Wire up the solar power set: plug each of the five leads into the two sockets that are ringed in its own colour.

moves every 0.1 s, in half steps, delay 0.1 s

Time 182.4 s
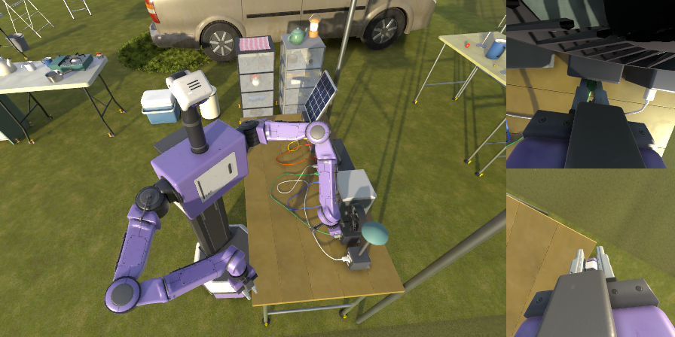C548 R487760317526593473425501433024e400689300 L588775385535594503507501400015e561665442

L534500504
L520500501501500492500
L508500501
L498498500
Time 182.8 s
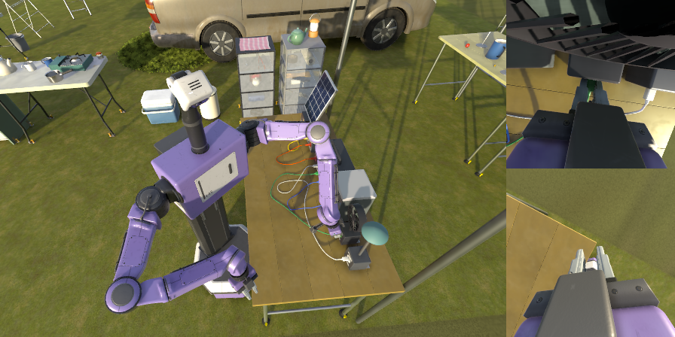C548 R488760317525593473425501433024e400689300 L588776385536593503507500400015e561665442

L496498502500498496500
hold
L496498502
L496498500
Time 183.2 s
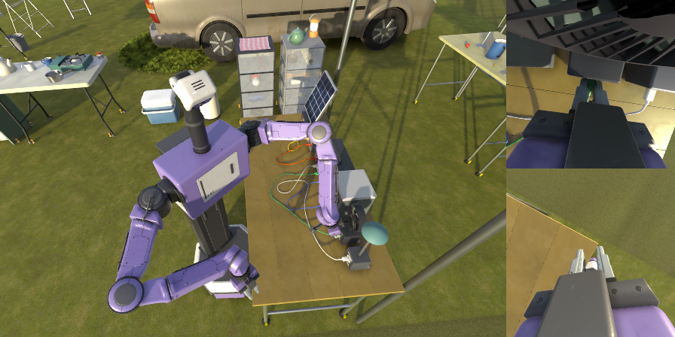C548 R489761317525593473426500433024e400689300 L588776385537593503507500400015e560664441

L496498500500500500500
R498500500 L498498500
hold
hold
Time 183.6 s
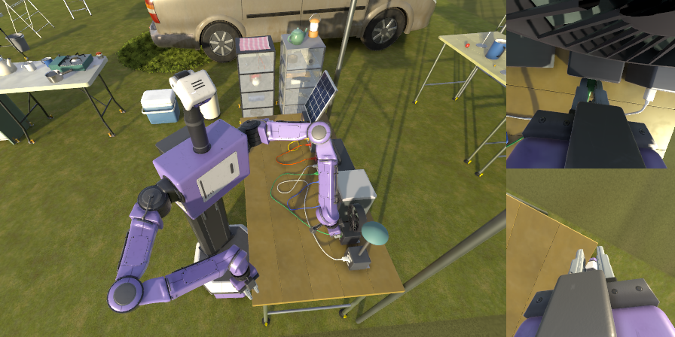C548 R488761317525593473425500433024e400689300 L588776385538593503507500400015e560664441

L498498500
L498498500500500500512
hold
L498498502
